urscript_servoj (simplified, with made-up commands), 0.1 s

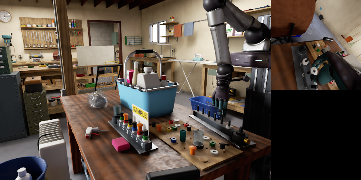R joints 7 65 6 129 -23 -46 -17, 383 73 101, 0 0 -100, 85 53 0, 23, tips 15 24 125, 23 60 126, 7 62 125, -10 43 56, -22 42 51. Torso joints 845. Base. Camera 1165 652 435, -44 -87 -22, -89 45 -3
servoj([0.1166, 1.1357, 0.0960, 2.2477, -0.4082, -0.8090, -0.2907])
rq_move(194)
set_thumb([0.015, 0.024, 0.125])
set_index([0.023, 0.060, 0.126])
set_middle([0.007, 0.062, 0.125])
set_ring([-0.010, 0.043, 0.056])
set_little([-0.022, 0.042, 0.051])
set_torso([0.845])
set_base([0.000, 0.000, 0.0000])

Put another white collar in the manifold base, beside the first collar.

servoj([0.1151, 1.1699, 0.0913, 2.2288, -0.4070, -0.8254, -0.2969])
rq_move(235)
set_thumb([0.016, 0.036, 0.123])
set_index([0.023, 0.054, 0.124])
set_middle([0.006, 0.057, 0.123])
set_ring([-0.010, 0.042, 0.056])
set_little([-0.021, 0.042, 0.051])
